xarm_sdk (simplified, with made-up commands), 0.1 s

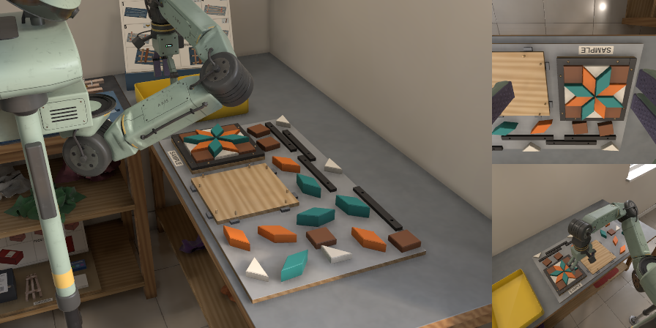R 465 206 278, 0 0 -100, 0 100 0, 120. Base. Camera 121 -1293 886, 31 81 -49, 93 -36 -1
arm.set_servo_cartesian([465.5, 205.7, 278.2, 180.0, 0.0, -180.0])
arm.set_gripper_position(850)
base.move(0.0, 0.0, 0.0)

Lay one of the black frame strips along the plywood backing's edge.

arm.set_servo_cartesian([478.5, 204.3, 272.2, 180.0, 0.0, -183.0])
arm.set_gripper_position(566)
base.move(0.1, 0.1, 0.0)
